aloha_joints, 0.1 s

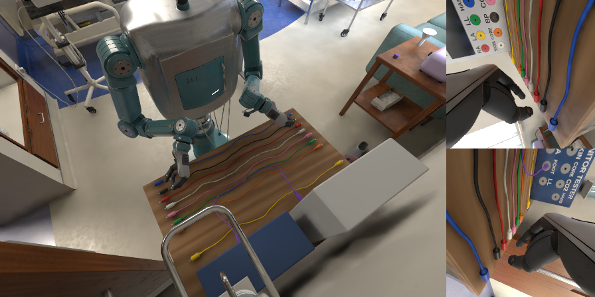R joints 2 17 -35 129 -53 -99 1, 374 -291 854, 1 -82 -57, 100 1 0, 11, tips 15 29 124, 16 65 125, 7 44 74. L joints 2 16 -35 128 -54 -99 1, 375 287 851, 1 82 -57, -100 1 -1, 10, tips 15 -29 124, 16 -65 125, 6 -43 74. Torso joints 286. Base. Camera 728 -239 1582, -45 24 -86, 51 86 -3
[0.040, 0.286, -0.611, 2.236, -0.934, -1.723, 0.026, 0.10, 0.015, -0.029, 0.124, 0.016, -0.065, 0.125, 0.006, -0.043, 0.074, 0.040, 0.294, -0.603, 2.251, -0.925, -1.730, 0.012, 0.11, 0.015, 0.029, 0.124, 0.016, 0.065, 0.125, 0.007, 0.044, 0.074, 0.286, 0.000, 0.000, 0.000]

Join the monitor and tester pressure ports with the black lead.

[0.032, 0.287, -0.617, 2.233, -0.941, -1.719, 0.036, 0.10, 0.015, -0.029, 0.124, 0.015, -0.064, 0.126, 0.006, -0.044, 0.074, 0.033, 0.298, -0.605, 2.245, -0.927, -1.723, 0.022, 0.11, 0.015, 0.028, 0.124, 0.016, 0.065, 0.125, 0.007, 0.043, 0.073, 0.286, 0.000, 0.000, 0.000]
